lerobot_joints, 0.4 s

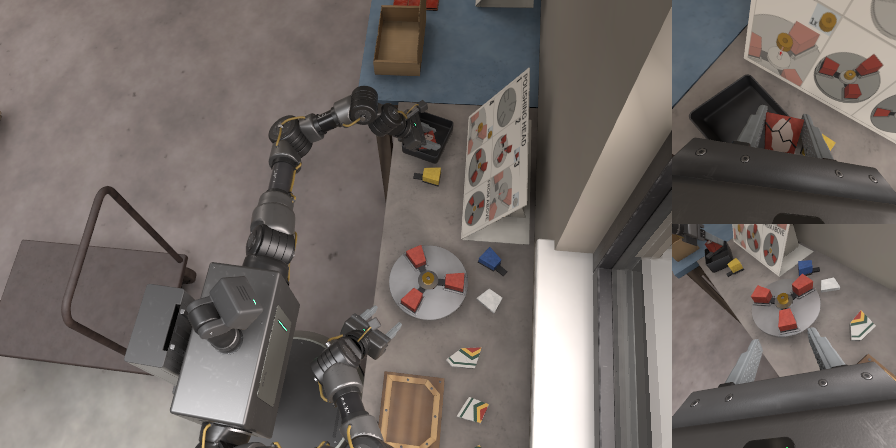R joints 113 -3 -93 130 -55 -34 -21, 369 154 191, 36 68 -64, 89 -46 0, 64. L joints -36 71 59 94 -69 -18 -89, 417 746 96, 63 23 -75, 35 -94 1, 46. Torso joints 649. Camera 535 -267 1799, -19 37 -91, 97 18 -13
{"right_j1.pos": 113.0, "right_j2.pos": -3.2, "right_j3.pos": -93.5, "right_j4.pos": 129.8, "right_j5.pos": -54.9, "right_j6.pos": -33.5, "right_j7.pos": -21.0, "right_grip.pos": 59, "left_j1.pos": -36.2, "left_j2.pos": 71.3, "left_j3.pos": 59.4, "left_j4.pos": 94.2, "left_j5.pos": -69.5, "left_j6.pos": -18.3, "left_j7.pos": -88.8, "left_grip.pos": 42, "t1.pos": 648.7}

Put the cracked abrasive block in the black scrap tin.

{"right_j1.pos": 113.0, "right_j2.pos": -3.2, "right_j3.pos": -93.5, "right_j4.pos": 129.9, "right_j5.pos": -54.9, "right_j6.pos": -33.6, "right_j7.pos": -20.9, "right_grip.pos": 59, "left_j1.pos": -35.7, "left_j2.pos": 73.1, "left_j3.pos": 57.6, "left_j4.pos": 85.6, "left_j5.pos": -65.7, "left_j6.pos": -24.0, "left_j7.pos": -85.7, "left_grip.pos": 33, "t1.pos": 648.8}
